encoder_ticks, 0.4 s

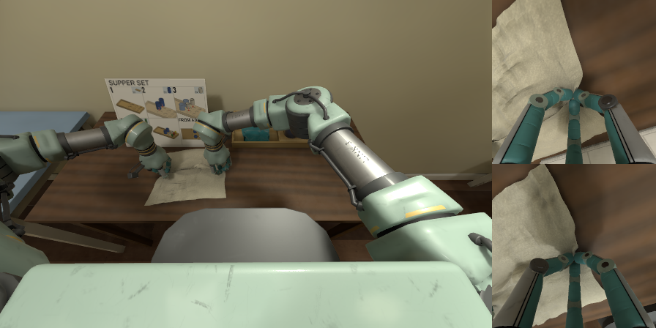R joints 85 -7 -111 74 -114 83 24, 468 103 15, 0 -3 -100, -83 -56 1, 2, tips 0 -9 147, 8 4 148, -7 5 147. L joints 78 57 -100 105 -129 87 119, 452 333 14, 0 3 -100, -7 100 3, 3, tips 0 7 146, 9 -5 145, -10 -5 145. Torso joints 372. Base. Head 0 55. Camera 96 2 595, 57 0 -82, -1 -100 0
3014,1967,781,2888,753,2996,2316,2,0,-9,147,8,4,148,-7,5,147,2931,2697,911,3238,581,3042,3403,3,0,7,146,9,-5,145,-10,-5,145,372,0,0,2048,2045,2678

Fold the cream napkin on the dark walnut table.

3033,1970,789,2904,760,3007,2320,8,0,7,138,-14,-8,133,11,-7,133,2950,2701,913,3255,584,3065,3401,1,0,-8,138,-9,5,134,7,4,135,372,0,0,2048,2045,2678
